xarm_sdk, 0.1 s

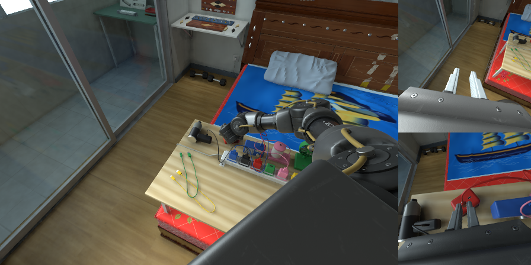R 559 -566 866, 42 -55 -72, -79 -61 0, 12. L 573 327 1147, 65 -44 -62, -66 -72 -19, 25. Base. Head -35 48. Camera 115 -45 1601, 55 -38 -74, -57 -82 0
right.set_servo_cartesian([559.1, -566.4, 865.6, -179.7, -44.0, -52.8])
right.set_gripper_position(92)
left.set_servo_cartesian([573.3, 327.0, 1147.1, -163.0, -49.6, -55.6])
left.set_gripper_position(197)
base.move(0.0, 0.0, 0.0)
head.move(-35.0, 47.9)

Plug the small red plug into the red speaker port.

right.set_servo_cartesian([558.4, -565.8, 863.4, -179.8, -44.0, -52.2])
right.set_gripper_position(22)
left.set_servo_cartesian([573.0, 327.2, 1147.2, -162.8, -49.7, -55.8])
